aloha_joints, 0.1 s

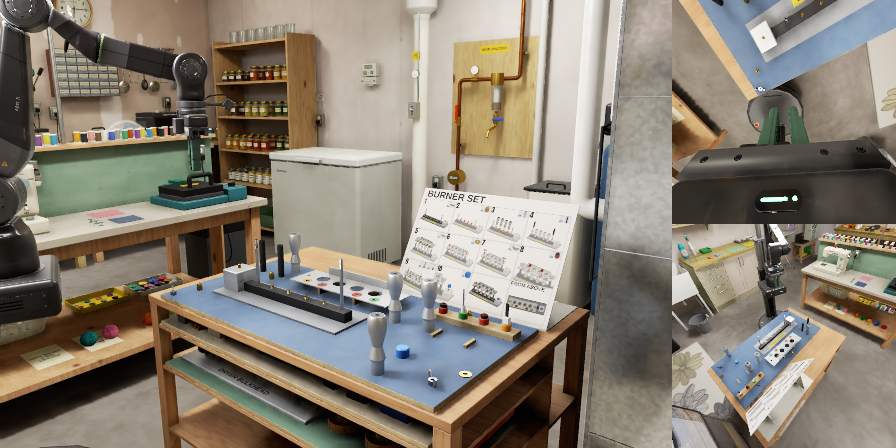R joints 8 23 82 0 77 -8, 498 -126 364, -2 0 -100, 0 -100 0, 13. Torso joints 479. Base. Camera 207 -1499 524, 43 88 -22, 90 -44 -2
[0.135, 0.394, 1.430, -0.002, 1.337, -0.136, 0.12, 0.479, 0.000, 0.000, 0.000]

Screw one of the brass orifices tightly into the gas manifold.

[0.135, 0.394, 1.430, -0.001, 1.337, -0.136, 0.12, 0.479, 0.003, -0.031, 0.074]
